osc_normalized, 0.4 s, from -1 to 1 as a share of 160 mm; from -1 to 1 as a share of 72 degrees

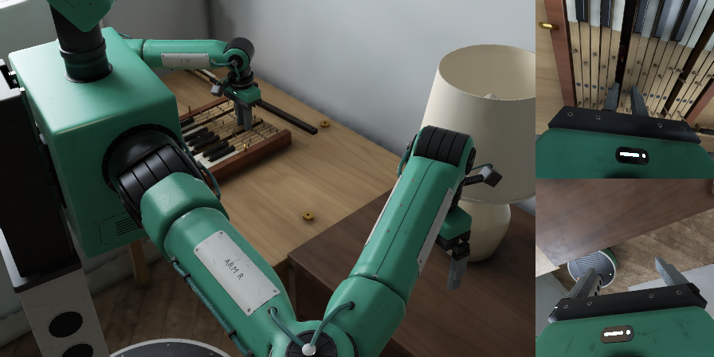R 416 -479 1058, 0 0 -100, 0 -100 0, 110. L 505 363 833, -1 0 -100, -17 99 0, 22. Base. Camera -146 -1037 1824, 36 71 -61, 87 -49 -5

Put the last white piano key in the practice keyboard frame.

[0.000, 0.000, 0.000, 0.000, 0.000, 0.000, -1.00, 0.000, 0.000, 0.000, 0.000, 0.000, 0.000, 0.59, 0.000, 0.000, 0.000]
